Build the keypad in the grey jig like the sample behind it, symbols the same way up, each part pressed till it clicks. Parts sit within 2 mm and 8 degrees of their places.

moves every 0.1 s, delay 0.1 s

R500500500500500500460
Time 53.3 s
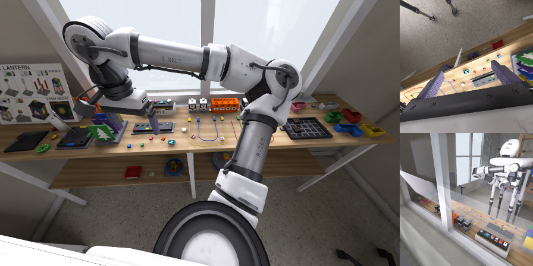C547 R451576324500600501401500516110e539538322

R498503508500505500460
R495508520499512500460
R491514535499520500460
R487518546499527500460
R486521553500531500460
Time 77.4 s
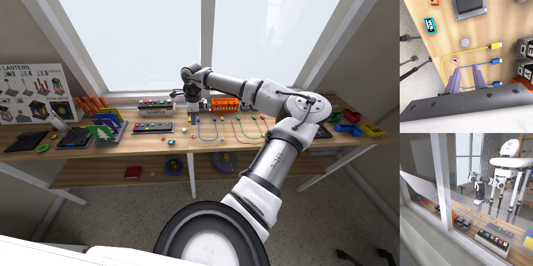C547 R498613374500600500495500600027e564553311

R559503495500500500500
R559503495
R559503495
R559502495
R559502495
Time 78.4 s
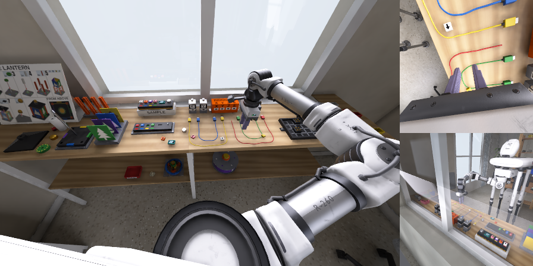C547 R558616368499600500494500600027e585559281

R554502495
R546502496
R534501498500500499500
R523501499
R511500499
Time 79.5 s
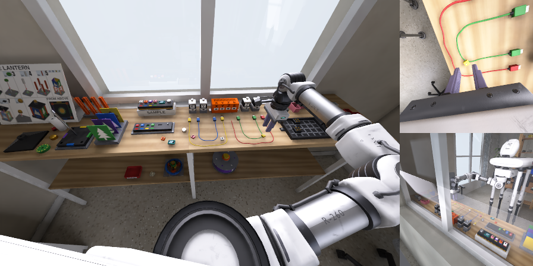C547 R581617366500600500493500600027e587560276

R503524499500475500500
R503528499501475500500
R502526499500483500500
R501519500500492500473
R500510500
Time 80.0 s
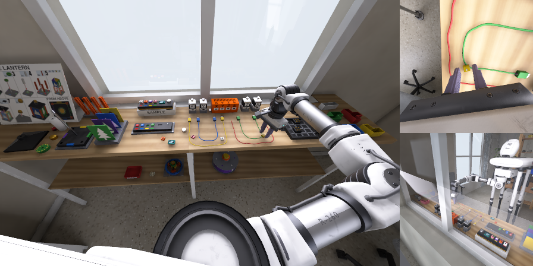C547 R582629366500600500458500591027e588568276

hold
R500500500
hold
hold
hold
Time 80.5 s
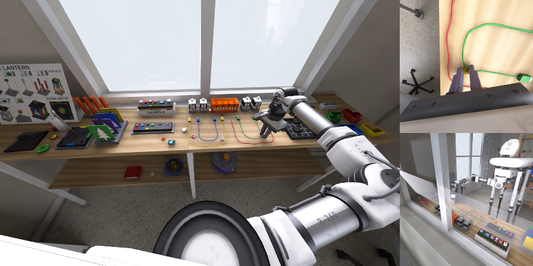C547 R582630366500600500458500591014e588568275

hold
R497487500
R491474501500501500500
R478464502500502500500
R465464503500502500500
R455469504500503500500
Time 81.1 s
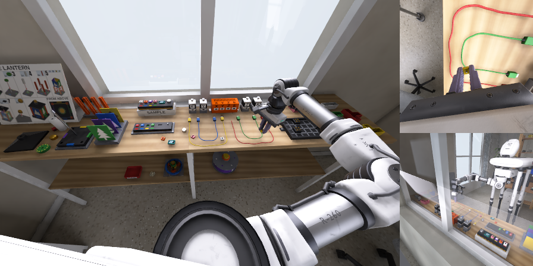C547 R574618366500600500460500591014e587562277

R450476505500504500500
R446484505499504500500
R444488505499504500500
R443492506500504501500
R443493506500504501500
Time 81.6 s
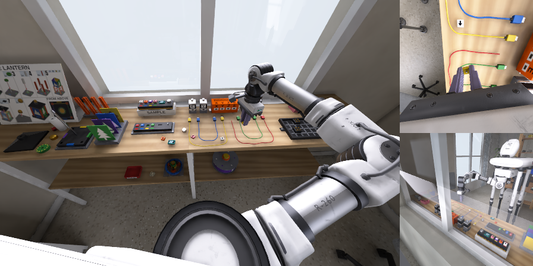C547 R546609369500600500466500594014e582555286

R444495505500504500500
R444497506500504500500
R443499506500504500500
R443500506500504501500
R443500505500504501500
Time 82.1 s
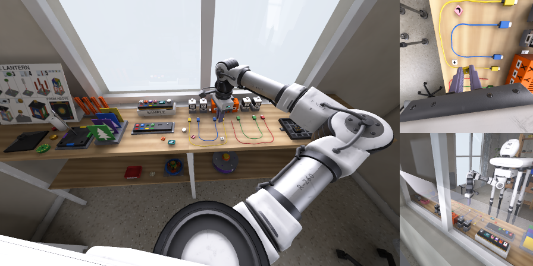C547 R517608372500600500473500596014e572552301

R443501505500504500500
R443502506500504500500
R443503506500504500500
R444503506500504500500
R444503506500504500500
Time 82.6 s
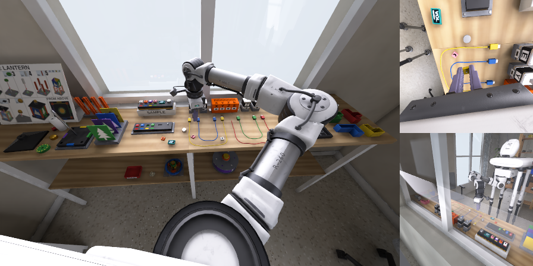C547 R488609375500600500480500598014e557550317

R444504506500504501500
R443505506500504501500
R443505506500504500500
R444506506500504500500
R444508506500504500500
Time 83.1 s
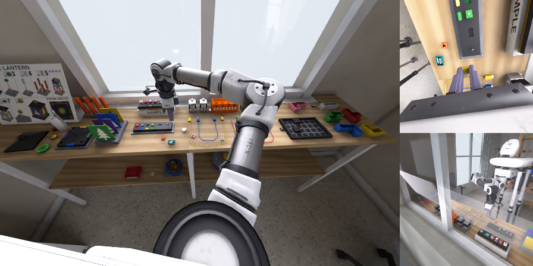C547 R459611378500600499487501599014e535551330

R444511506501504500500
R445514505501504500500
R448517505501504501500
R460519504500503501500
R473519503
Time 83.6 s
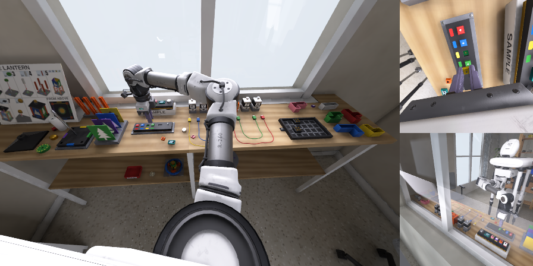C547 R433619381500600500494500600014e512556337

R487515502
R495508501
R500503501
hold
hold
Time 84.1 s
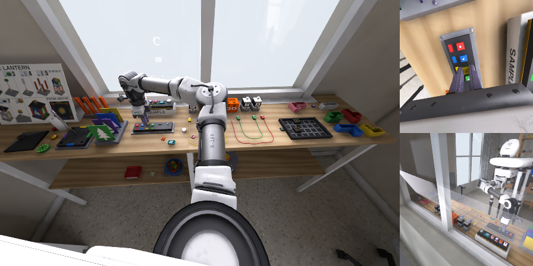C547 R429623381500600500494500600014e509559338

hold
R500503499500501500500
R501505499
R501506500
R501505500
R500506500
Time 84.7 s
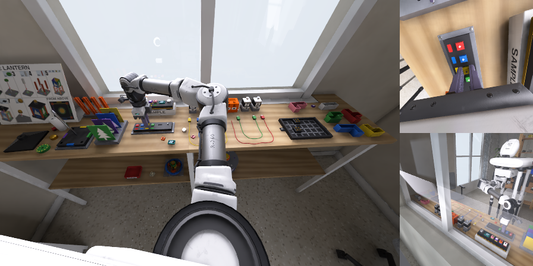C547 R429625381500600500495500600014e509560338

R500508500
R500513500
R500517500
R500517500
hold
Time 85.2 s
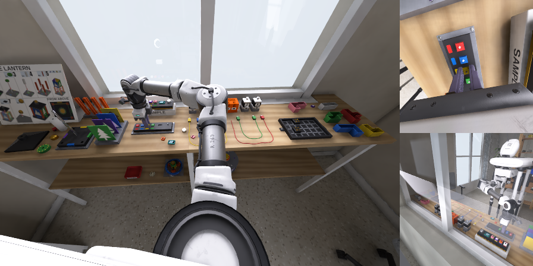C547 R429626382500600501495499600014e509561339

hold
R500507500
R500502500499500500513
R500500500
hold
hold
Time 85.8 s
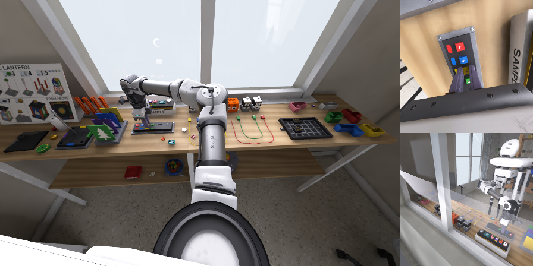C547 R429626381500600500495500600022e509560338

hold
hold
R501499500
R503492500500501500500
R506484498500502500500
R516479495500505500500
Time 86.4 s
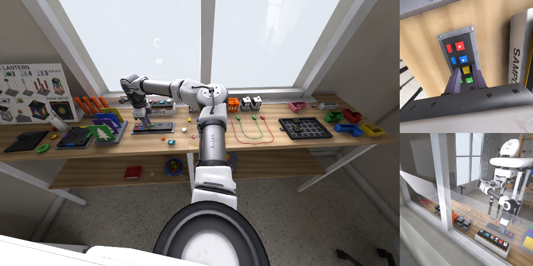C547 R430624381500600500496500600027e510558338

R528480492500509500500
R541485490500513500500
R547491487499516499500e544483485
R551497486499517499500
R551501486499517500500
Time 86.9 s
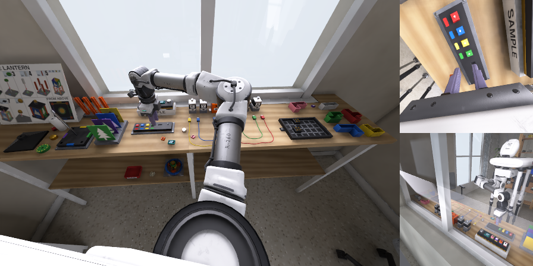C547 R448616376500600500516500599027e529550332

R551505486500517500500
R551506487500517500500
R551506487499516499500
R550505487499516499500e540503475
R546505488500515500500e538511476
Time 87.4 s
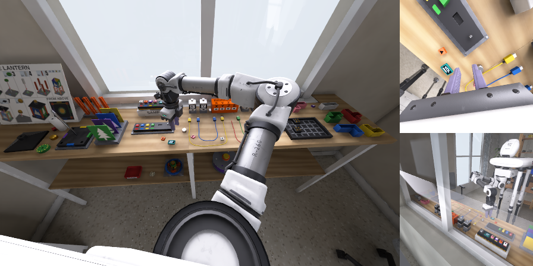C547 R471619370500600500542500591027e548548322

R540505489500513500500e533510477
R530503492500510500500
R519502495499506500500
R509501498499503500500
hold
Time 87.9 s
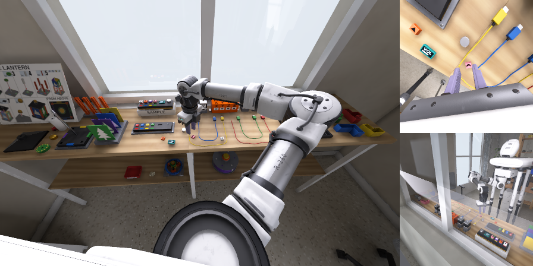C547 R490620365499600500560500580027e563551311

hold
R500500500
R501502500500498499500
R503511500500489500500
R505520500500480500500
R505521500500484500500
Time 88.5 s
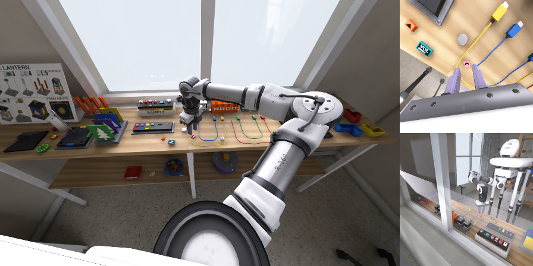C547 R491622365500600500556500583027e563552312

R502516500501493500500
R500512500
R500510499
R500508500
R500506500500500500473
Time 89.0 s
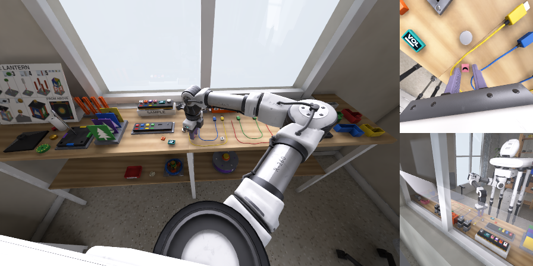C547 R492630365500600500543500590027e564557312

hold
hold
hold
hold
hold
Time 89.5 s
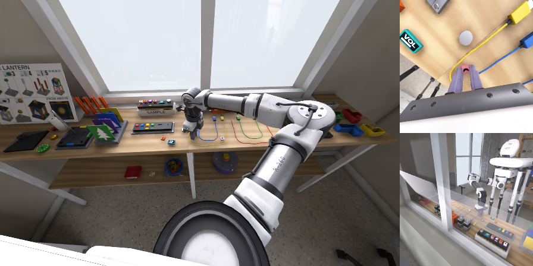C547 R492631365500600501543500590017e564557312

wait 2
R498488501499499500500
R493475502500498500500
R480467506500495500500
R466469510500491500500
R455477514500488500500
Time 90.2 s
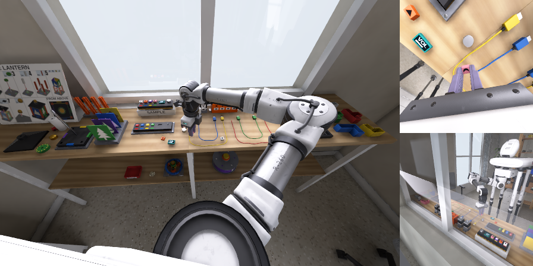C547 R487622367500600500539500592016e558552316

R450487516500487500500
R447495516500487500500
R446499516500486500500
R446502516501486501500
R447504517501486501500
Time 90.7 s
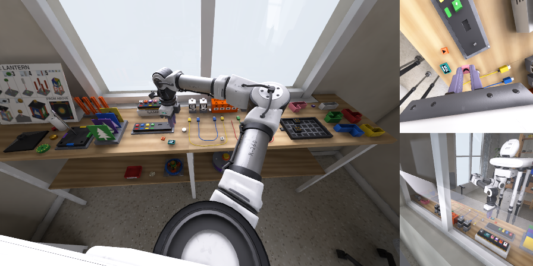C547 R460617374500600499516501599016e536554330

R448507517501487500500
R450508515500487500500
R465508510500491500500
R482506506501495501500
R495504503
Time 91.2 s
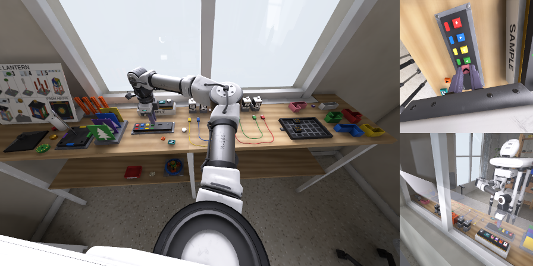C547 R438620381501600499496501600016e516558337

R499502501
hold
hold
hold
R500504500
R500507500
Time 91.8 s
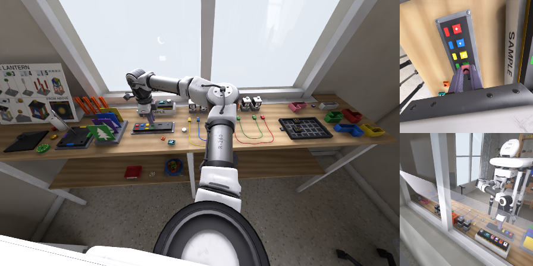C547 R437621382500600500495500600016e516559337

R500508500
R500506500
R500506500
R500506500
R500509500
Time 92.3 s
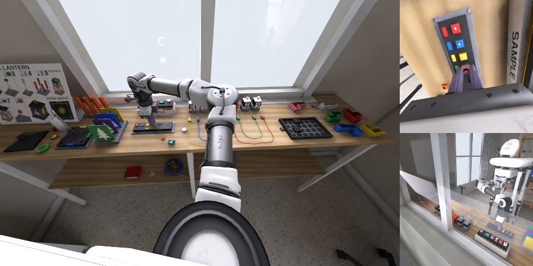C547 R437624382500600500495500600016e516560338

R500514500
R500515500
hold
hold
R500507500
R500502500499500499512
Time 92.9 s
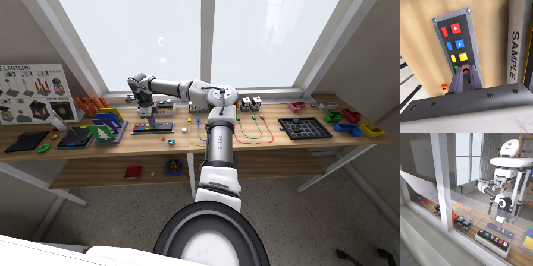C547 R437624382499600501495499600016e516561338

R500501500
hold
hold
R500500500
hold
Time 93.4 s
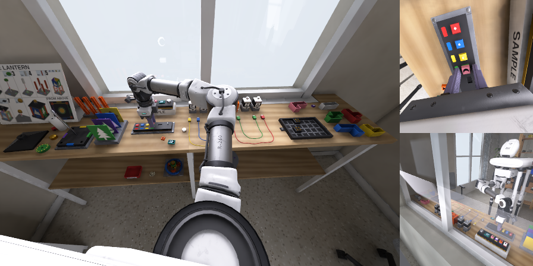C547 R437624382500600500495500600028e516560338

R500497500
R503487499
R507476498
R519473496
R531477493
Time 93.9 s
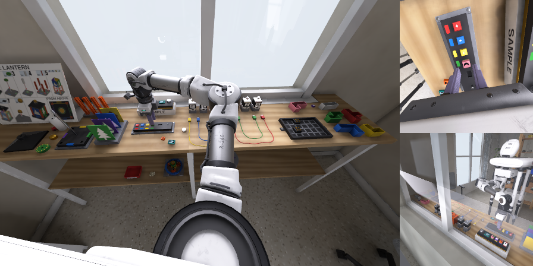C547 R440617381500600500495500600028e519556336

R545488491
R553497488
R557503487
R557504487
R557505488
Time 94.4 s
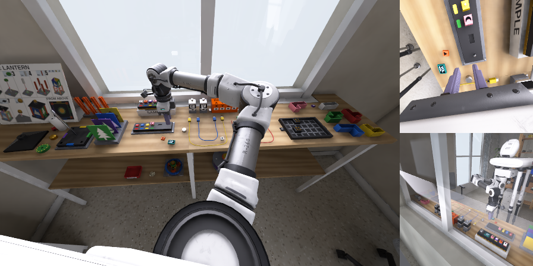C547 R466614375500600500495500600028e543553327

R557506487
R556506487
R556506487
R557505488
R557505488
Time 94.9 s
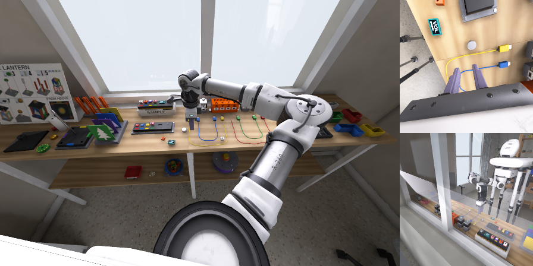C547 R493617369500600500495500600028e561554314

R557505487500500500500
R556506487
R551505488
R544504491
R532503493
